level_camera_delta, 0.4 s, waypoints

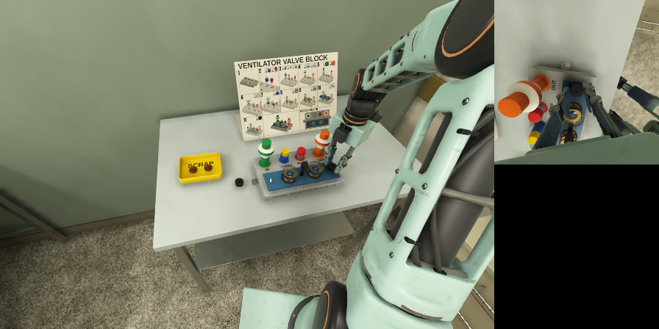R 290 534 474, 0 100 0, 60 0 -80, 28. Base. Camera 611, 0 75 66, 100 0 0

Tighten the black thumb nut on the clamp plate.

R499500499500609501489 B500500500
